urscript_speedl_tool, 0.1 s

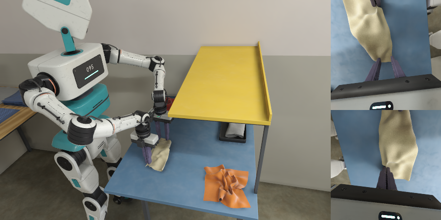R -157 826 877, 1 100 0, 89 -1 -46, 2. L -82 813 1047, 0 100 0, -91 0 41, 37. Base. Camera 841, -4 52 85, 100 9 0

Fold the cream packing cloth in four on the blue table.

speedl(in_tool([0.000, 0.000, 0.000, 0.00, 0.00, 0.00]), a=5) # right
rq_move(255) # right
speedl(in_tool([0.000, -0.009, 0.019, 0.03, 0.00, -0.04]), a=5) # left
rq_move(181) # left
set_base([0.000, 0.000, 0.00])
